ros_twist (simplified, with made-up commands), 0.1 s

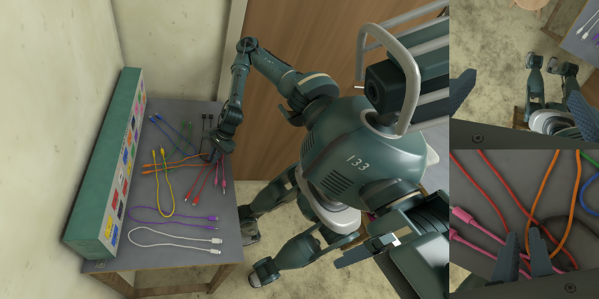R 323 -263 35, 28 12 -95, 41 -91 1, 13. L 339 279 445, 0 0 -100, 0 -100 0, 110. Base. Camera 560 215 740, -33 -56 -76, -93 34 15

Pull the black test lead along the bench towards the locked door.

right_twist: {linear: {x: 0.007, y: 0.009, z: -0.056}, angular: {x: 0.00, y: 0.00, z: 0.00}}
right_gripper: {position: 0.013}
left_twist: {linear: {x: 0.000, y: 0.000, z: 0.000}, angular: {x: 0.00, y: 0.00, z: 0.00}}
left_gripper: {position: 0.110}
cmd_vel: {linear: {x: 0.000, y: 0.000}, angular: {z: 0.00}}
